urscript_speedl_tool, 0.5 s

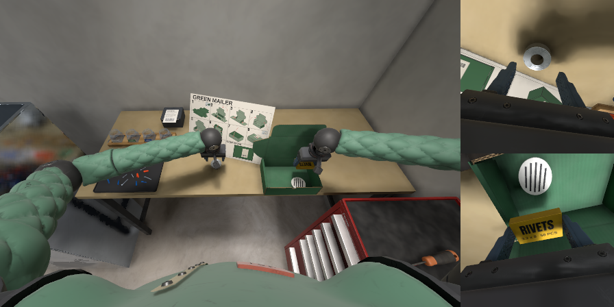R 336 673 459, 0 98 21, -100 0 -2, 79. L -77 727 525, 0 97 24, -100 0 -1, 70. Base. Head -2 52. Camera 792, 0 79 61, 100 0 0

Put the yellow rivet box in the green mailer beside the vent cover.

speedl(in_tool([0.006, 0.097, 0.174, 0.00, 0.00, 0.00]), a=5) # right
rq_move(79) # right
speedl(in_tool([-0.001, 0.000, 0.001, 0.00, 0.00, 0.00]), a=5) # left
rq_move(93) # left
set_base([0.000, 0.000, 0.000])
set_head([0.00, 0.00])
